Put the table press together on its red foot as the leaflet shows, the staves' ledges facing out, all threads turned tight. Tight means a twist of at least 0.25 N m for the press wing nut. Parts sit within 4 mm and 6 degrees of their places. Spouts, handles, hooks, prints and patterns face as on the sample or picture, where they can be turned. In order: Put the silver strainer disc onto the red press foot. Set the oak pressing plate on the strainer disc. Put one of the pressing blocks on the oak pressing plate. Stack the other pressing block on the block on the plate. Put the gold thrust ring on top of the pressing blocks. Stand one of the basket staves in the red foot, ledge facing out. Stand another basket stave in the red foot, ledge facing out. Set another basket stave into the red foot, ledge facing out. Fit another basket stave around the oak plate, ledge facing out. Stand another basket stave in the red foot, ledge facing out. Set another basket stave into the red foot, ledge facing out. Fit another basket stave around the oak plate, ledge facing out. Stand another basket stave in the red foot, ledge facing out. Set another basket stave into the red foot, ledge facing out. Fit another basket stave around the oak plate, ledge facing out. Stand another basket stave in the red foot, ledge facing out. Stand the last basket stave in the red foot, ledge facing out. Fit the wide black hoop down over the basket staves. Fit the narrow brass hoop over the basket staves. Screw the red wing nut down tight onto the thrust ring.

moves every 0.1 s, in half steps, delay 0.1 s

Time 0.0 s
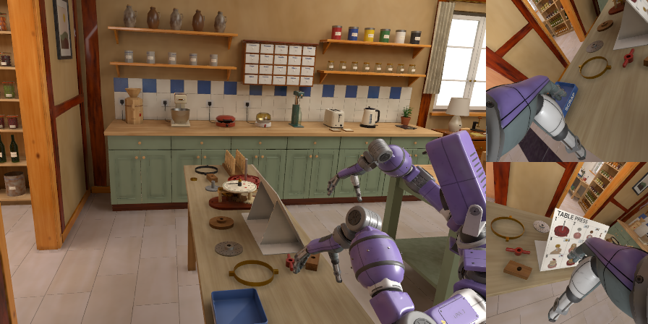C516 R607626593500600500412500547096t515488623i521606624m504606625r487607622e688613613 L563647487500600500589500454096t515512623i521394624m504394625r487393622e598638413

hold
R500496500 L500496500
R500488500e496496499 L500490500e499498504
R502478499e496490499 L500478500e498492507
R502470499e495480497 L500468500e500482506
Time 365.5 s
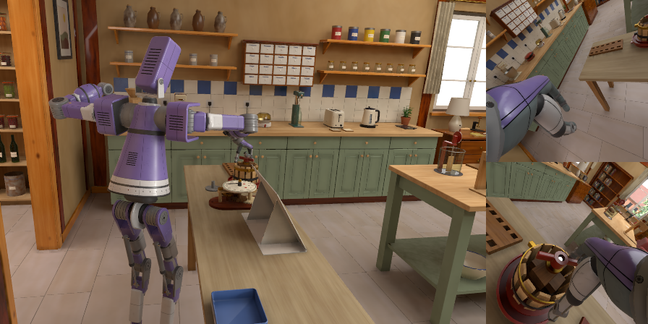C516 R509649784500600501585500553072t515488623i517607623m506543574r490540566e512579702 L326601801500600500446500416013t515473624i515433626m506457574r490460566e273573721

R466502476i498502499
Ri499501499
hold
Ri500499500
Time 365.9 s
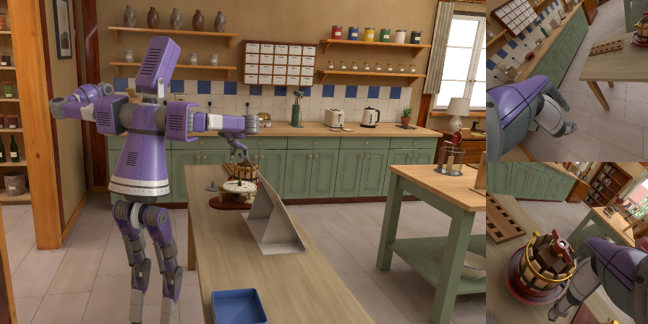C516 R503649778500600501585500553073t515488623i514609622m506543574r490540566e513580699 L326601801500600500446500416013t515473624i515433626m506457574r490460566e273573721

hold
R479500506
R449502512i500501499e485498535
R436504531
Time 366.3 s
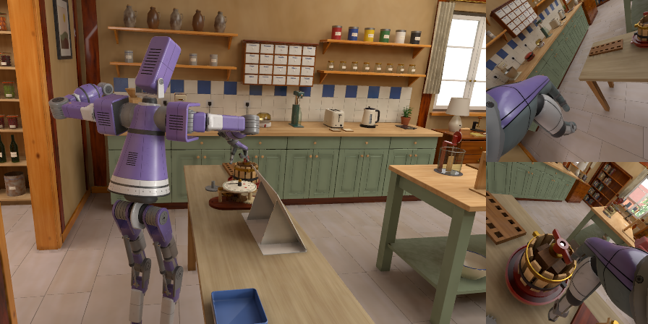C516 R502649779500600500585500553071t515488623i514606623m506543574r490540566e513580700 L326601801500600500446500416013t515473624i515433626m506457574r490460566e273573721

R447502555i501502499
R476502569
R505500576i502503499
R536502562i502505498
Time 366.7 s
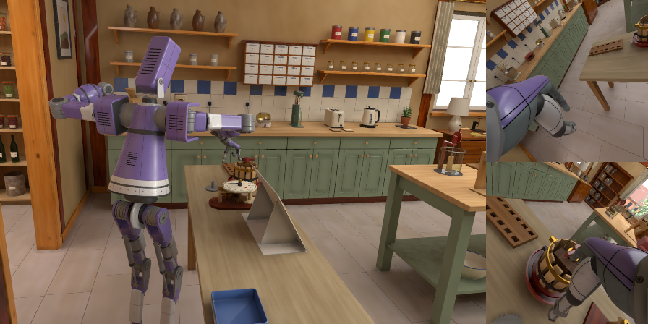C516 R492649788500600500585500553070t515488623i514603624m506543574r490540566e507580712 L326601801500600500446500416013t515473624i515433626m506457574r490460566e273573721

R560500543i502506498
R574500510i502507497e509494487
R576502481i501508497e523490464
R557502453
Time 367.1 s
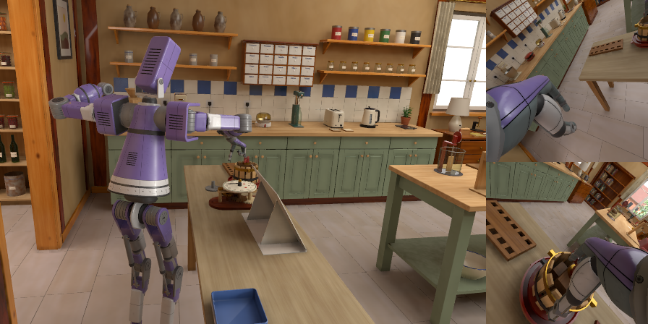C516 R502650797500600500585500553070t515488623i516603625m506543574r490540566e505581715 L325601801500600500446500416013t515473624i515433626m506457574r490460566e273573721

R533504433i499507496
R510502433
R494502450i498505497
R489502470
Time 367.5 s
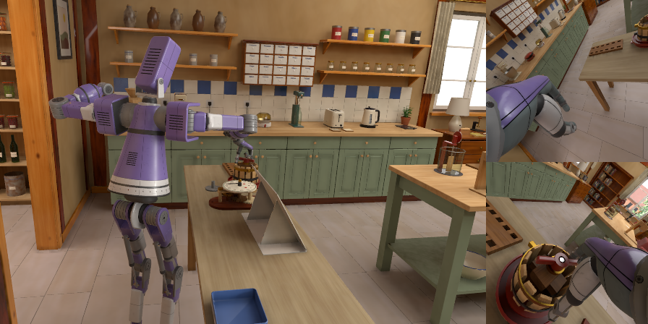C516 R510650786500600501585500553072t515488623i517607623m506543574r490540566e511580703 L326601801500600500446500416013t515473624i515433626m506457574r490460566e273573721

Ri498504497
Ri498503498
hold
hold
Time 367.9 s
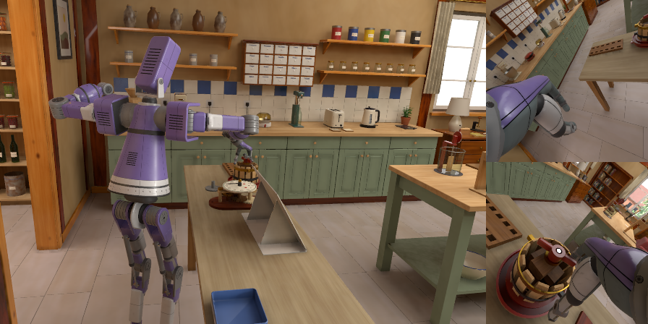C516 R509650782500600500585500553072t515488623i515608623m506543574r490540566e512580700 L326601801500600500446500416013t515473624i515433626m506457574r490460566e273573721

hold
R497500497
R495500491
R495502489i500502498
R493502490
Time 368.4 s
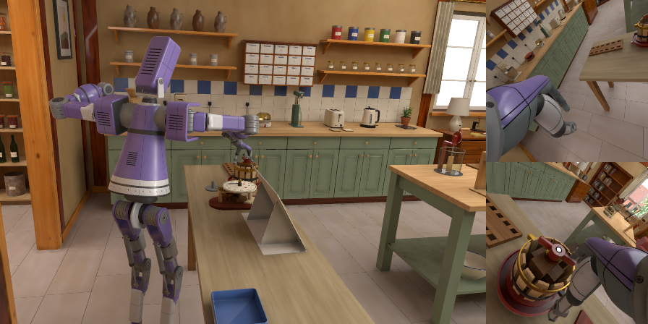C516 R508650781500600500585500553072t515488623i515608623m506543574r490540566e513580700 L326601801500600500446500416013t515473624i515433626m506457574r490460566e273573721

R492502492
R490500493
R490500493i500502499
R490500493i500501499
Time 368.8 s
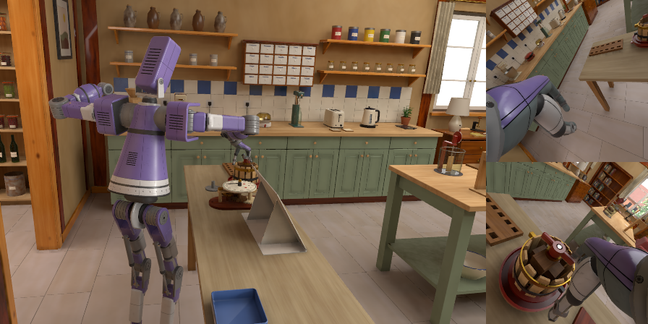C516 R507650780500600500585500553073t515488623i515610622m506543574r490540566e513580699 L326601801500600500446500416013t515473624i515433626m506457574r490460566e273573721

R488502493i500499500
R485502492
R484502494i500497501
R482502495i500495501
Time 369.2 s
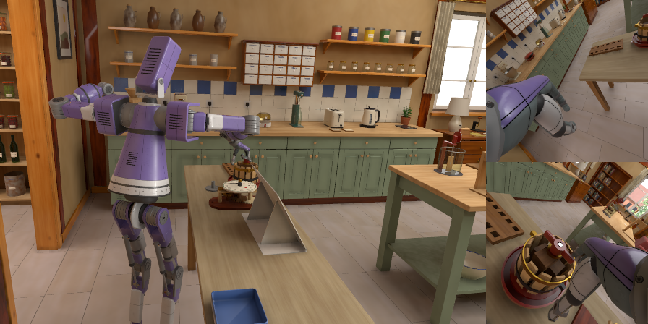C516 R505650779500600501585500553075t515488623i515613621m506543574r490540566e513580699 L326601801500600500446500416013t515473624i515433626m506457574r490460566e273573721

R480502495i500493502
R480502495i501492503
R498498499500500500500i501490504
R501500498i501488504
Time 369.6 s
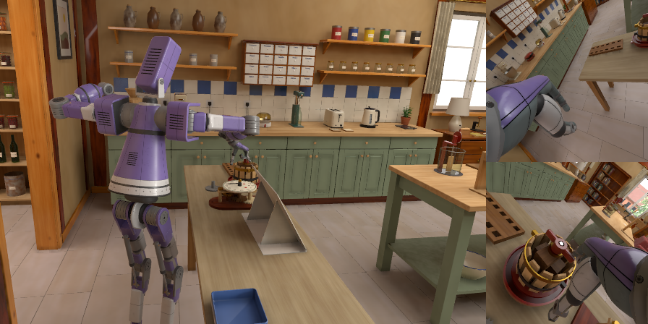C516 R504650778500600501585499552076t515488623i514614620m506543574r490540566e513580699 L326601801500600500446500416013t515473624i515433626m506457574r490460566e273573721

Ri501488504
Ri500490503
hold
Ri500490503
Ri500490503
hold
Ri500490503
Ri500490503
Ri500490503
Ri500489503
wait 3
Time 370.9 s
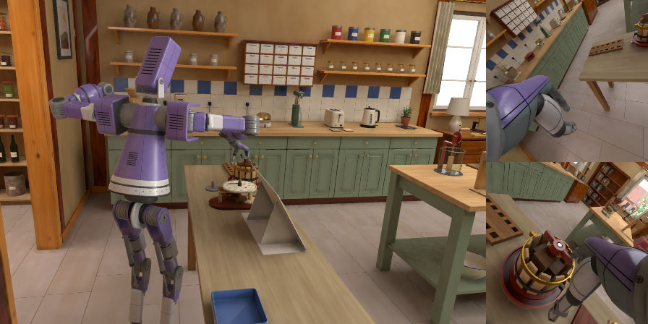C516 R505650778501600501585499552073t515488623i515608623m506543574r490540566e513580698 L326601801500600500446500416013t515473624i515433626m506457574r490460566e273573721

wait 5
Ri500489503
hold
hold
Ri499489503
hold
hold
hold
Ri500489503
hold
hold
hold
R502502501499498502500i500489503
R512496507
R510476506
R502454501498498501500i500496500
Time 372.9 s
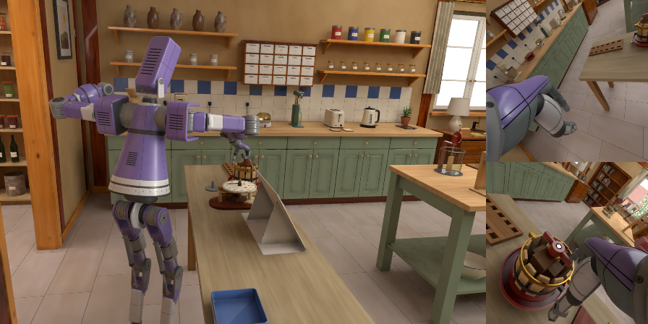C516 R507649779500600501585499553069t515488623i515602625m506543574r490540566e513580698 L326601801500600500446500416013t515473624i515433626m506457574r490460566e273573721

R500444492500494500500i500501499
R502448477500488500500i500508497
R503448458500478500500i500511497
R503446443500470500500
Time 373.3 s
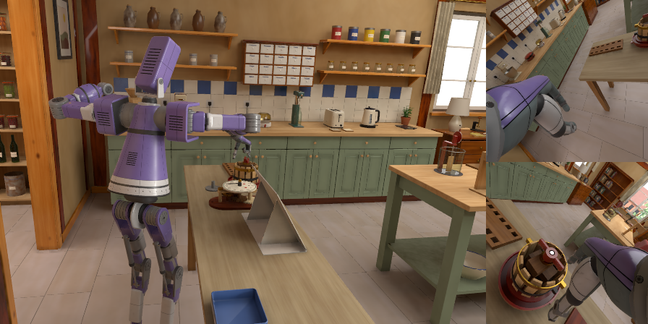C516 R507639777500600500583500556066t515488623i515595627m506543574r490540566e515577694 L325601801500600500446500416013t515473624i515433626m506457574r490460566e273573721

R503444437501466502500i500507498
R504442441501464502500i500503499
R508440448498464501500
R511446459498468501500
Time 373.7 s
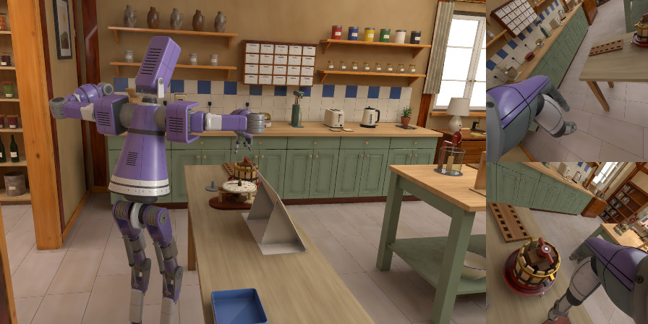C516 R508627765500600501567499574071t515488623i515605624m506543574r490540566e518573675 L326601801500600500446500416013t515473624i515433626m506457574r490460566e273573721

R511460472500476500500
R508476483500484500500
R504488493500490500500
hold
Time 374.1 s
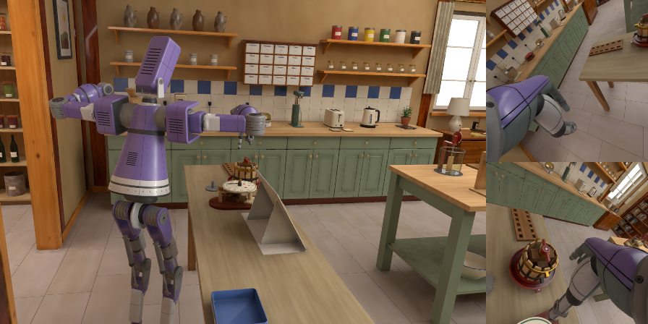C516 R509618758500600501552499585071t515488623i515605624m506543574r490540566e518572664 L326601801500600500446500416013t515473624i515433626m506457574r490460566e273573721

hold
hold
hold
hold
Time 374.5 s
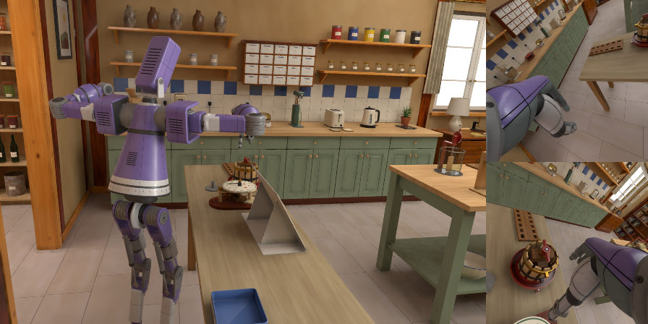C516 R510618758500600501551499586071t515488623i515605624m506543574r490540566e518572663 L326601801500600500446500416013t515473624i515433626m506457574r490460566e273573721

hold
hold
hold
hold
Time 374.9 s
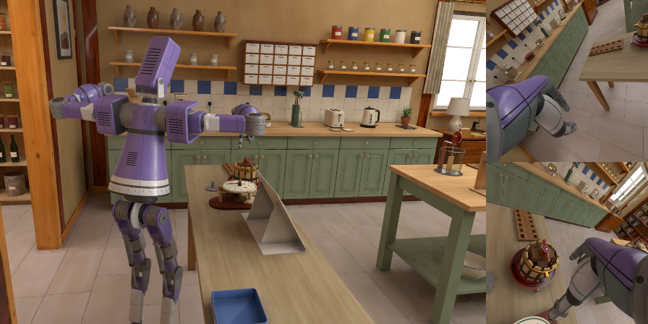C516 R510618758500600501551499586071t515488623i515605624m506543574r490540566e518572663 L326601801500600500446500416013t515473624i515433626m506457574r490460566e273573721

hold
hold
hold
hold
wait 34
done
